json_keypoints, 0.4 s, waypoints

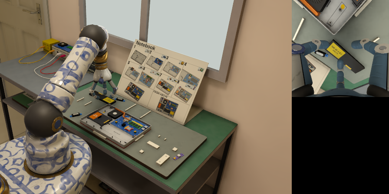R 554 232 59, -1 -16 -99, -22 96 -16, 56, tips 0 -36 138, 31 18 137, -31 18 137. Base. Camera -360 -677 812, 70 50 -50, 61 -79 7
{"arm": {"points": [555.9, 251.3, 177.4, 562.4, 194.9, 65.0, 545.9, 268.6, 53.0], "thumb": [0.0, -36.5, 137.9], "index": [31.4, 18.2, 137.5], "middle": [-31.0, 18.0, 137.4]}, "base": [0.0, 0.0, 0.000]}

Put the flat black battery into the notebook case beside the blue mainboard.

{"arm": {"points": [584.5, 276.1, 175.9, 585.1, 217.2, 64.5, 584.8, 292.7, 51.0], "thumb": [0.0, -36.7, 137.8], "index": [31.7, 18.3, 137.5], "middle": [-31.1, 18.2, 137.5]}}
